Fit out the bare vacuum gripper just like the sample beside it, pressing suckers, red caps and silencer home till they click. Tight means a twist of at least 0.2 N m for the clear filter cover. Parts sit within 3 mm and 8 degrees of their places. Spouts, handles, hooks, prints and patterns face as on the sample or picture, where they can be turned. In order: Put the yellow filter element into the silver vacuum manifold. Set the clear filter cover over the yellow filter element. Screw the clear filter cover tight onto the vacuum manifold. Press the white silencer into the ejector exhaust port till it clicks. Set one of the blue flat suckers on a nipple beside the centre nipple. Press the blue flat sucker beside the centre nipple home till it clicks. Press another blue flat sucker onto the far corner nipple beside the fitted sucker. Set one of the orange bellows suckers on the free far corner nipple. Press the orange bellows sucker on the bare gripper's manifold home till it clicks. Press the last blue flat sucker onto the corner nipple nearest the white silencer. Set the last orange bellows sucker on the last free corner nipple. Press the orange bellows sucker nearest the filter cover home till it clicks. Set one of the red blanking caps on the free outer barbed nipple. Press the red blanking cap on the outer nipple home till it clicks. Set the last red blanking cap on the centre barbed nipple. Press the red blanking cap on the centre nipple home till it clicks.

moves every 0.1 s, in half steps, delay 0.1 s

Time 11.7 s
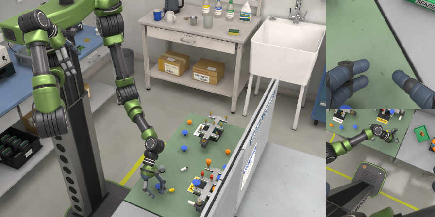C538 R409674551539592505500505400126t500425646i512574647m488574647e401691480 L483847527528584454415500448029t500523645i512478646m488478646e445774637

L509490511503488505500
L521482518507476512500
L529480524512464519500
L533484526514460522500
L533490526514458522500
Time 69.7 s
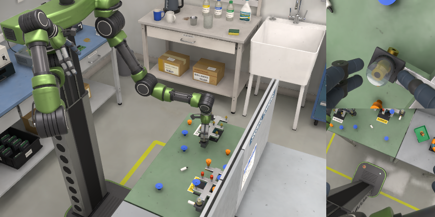C538 R410674551539592505500505400126t500425646i512574647m488574647e400691480 L549838618497594467507533594042t500530646i512471647m488471646e470770652

L489498502499384498500
L488498503499370498500
L488498500498366501500
L490498499498366501500
L492498498500366500500
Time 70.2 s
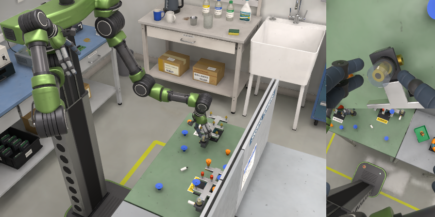C538 R409674551539592505500505400126t500425646i512574647m488574647e400691480 L548837617524594476433534566042t500530646i512471647m488471646e467772653

L493498497500364500500
L493498497500364500500
L495498496500364500500
L497498495500364500500
L498496494500364500500
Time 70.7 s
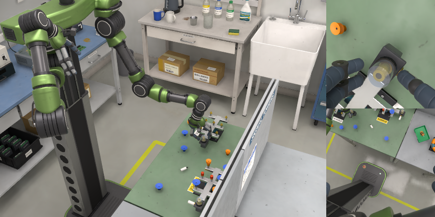C538 R409674551539592505500505400126t500425646i512574647m488574647e400691480 L548837617534594506408535484042t500530646i512471647m488471646e466772652

L501498494500364500500
L502498496500364500500
L503498498500384500500
L502498499500424500500
L498498501
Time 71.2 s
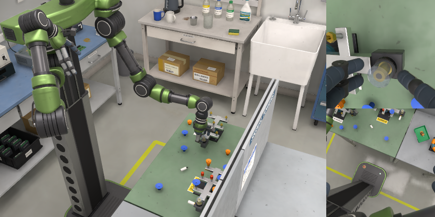C538 R410674551539592505500505400126t500425646i512574647m488574647e400691480 L548837616519594530448535422042t500530646i512471647m488471646e468770650

hold
hold
hold
L496482498499496498500t500499500i500501500
L488466489497492499500m500501500
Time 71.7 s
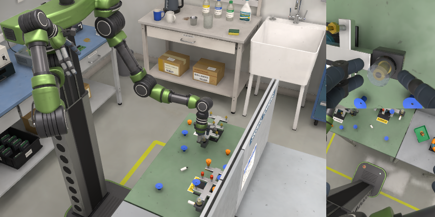C538 R409674551539592505500505400126t500425646i512574647m488574647e400691480 L548837616516594531456535417042t500530646i512471647m488471646e468770650

L471464469492480498500
L455476451487470499500
L444492438483460496500
L443502436483456496500
L446508440483454496500
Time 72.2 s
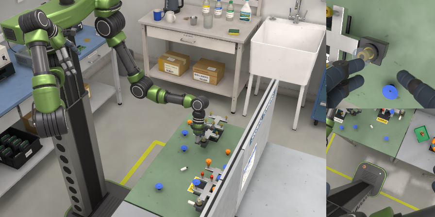C538 R409674551539592505500505400126t500425646i512574647m488574647e400691480 L540833606512596527475529408040t500529646i512472647m488472646e462773650

L449512442482454497500
L451512445481454496500
L453514447481454496500
L453514447481454496500
L453516447481454496500
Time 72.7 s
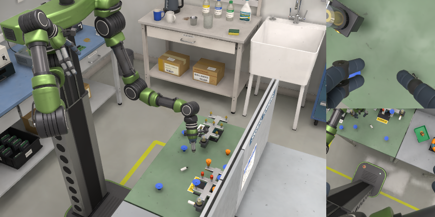C538 R410674551539592505500505400126t500425646i512574647m488574647e400691480 L531835595507598519504519402040t500529646i512472647m488472646e455775651

L451520445482454495500
L451526445482454495500
L451534445482456495500
L455542451483458496500
L464548461485464498500
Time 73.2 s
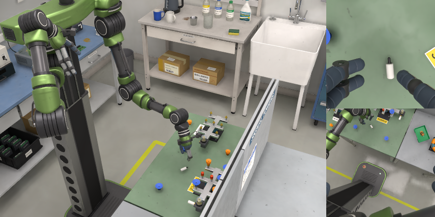C538 R409674551539592505500505400126t500425646i512574647m488574647e400691480 L521840583506599509536506407040t500529646i512472647m488472646e448778652

L474548474487472499500
L485536488
L492518495
hold
hold
